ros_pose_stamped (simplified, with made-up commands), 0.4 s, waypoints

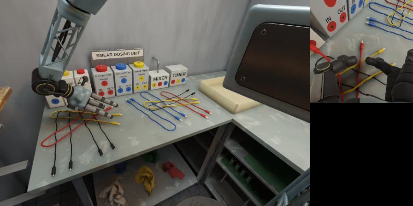R 775 166 859, 8 -67 -74, -95 -26 14, 21, tips 0 -23 158, 30 125 157, 0 21 160, -30 124 157. Camera 119 391 1332, 59 -58 -56, -67 -74 7
pose: {position: {x: 0.7747, y: 0.1660, z: 0.8591}, orientation: {x: 0.756, y: -0.545, z: 0.244, w: 0.267}}
gripper: {position: 0.0208}
thumb: {thumb_x: 0.0000, thumb_y: -0.0233, thumb_z: 0.1579}
index: {index_x: 0.0303, index_y: 0.1250, index_z: 0.1566}
middle: {middle_x: 0.0000, middle_y: 0.0208, middle_z: 0.1599}
ring: {ring_x: -0.0303, ring_y: 0.1244, ring_z: 0.1571}

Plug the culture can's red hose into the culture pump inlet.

pose: {position: {x: 0.7811, y: 0.1205, z: 0.8189}, orientation: {x: 0.742, y: -0.587, z: 0.211, w: 0.244}}
gripper: {position: 0.0209}
thumb: {thumb_x: 0.0000, thumb_y: -0.0235, thumb_z: 0.1586}
index: {index_x: 0.0303, index_y: 0.1254, index_z: 0.1569}
middle: {middle_x: 0.0000, middle_y: 0.0211, middle_z: 0.1605}
ring: {ring_x: -0.0303, ring_y: 0.1246, ring_z: 0.1569}
